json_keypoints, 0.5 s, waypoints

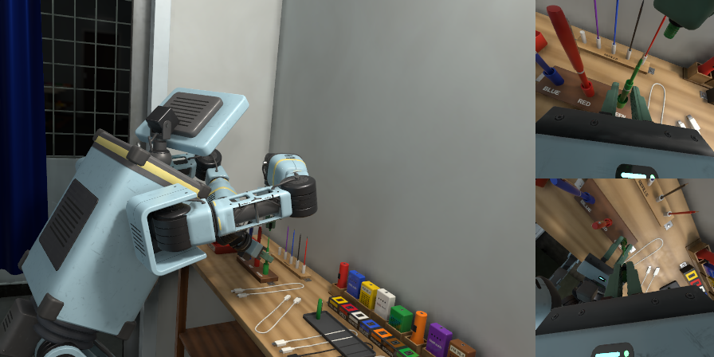R 513 -43 201, 0 0 -100, 83 -56 0, 9. L 518 -34 78, 83 4 -56, 4 -100 -1, 22. Base. Camera -399 -1254 678, 58 79 -21, 82 -57 9
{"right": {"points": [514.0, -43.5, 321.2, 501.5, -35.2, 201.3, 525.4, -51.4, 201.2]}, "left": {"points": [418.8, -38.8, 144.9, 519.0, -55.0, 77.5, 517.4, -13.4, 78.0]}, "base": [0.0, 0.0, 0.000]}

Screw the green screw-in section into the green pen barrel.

{"right": {"points": [517.5, -35.2, 310.9, 509.1, -29.1, 191.0, 525.7, -40.2, 190.9]}, "left": {"points": [419.2, -38.7, 145.2, 519.2, -55.0, 77.7, 517.6, -13.4, 78.2]}, "base": [0.0, 0.1, 0.000]}
